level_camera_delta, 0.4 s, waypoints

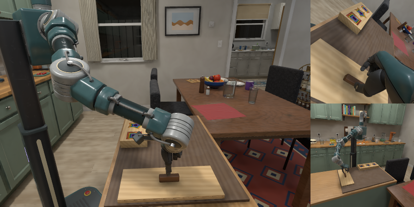R 34 412 503, 0 100 1, -4 0 100, 20, tips 15 22 124, 15 72 126, 7 43 74, -10 40 66, -22 39 60. Base. Camera 492, -1 34 94, 100 2 0

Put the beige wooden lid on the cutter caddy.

R505501491499500500500t500500500i500500500m500500500r500500500l500500500 B500500500
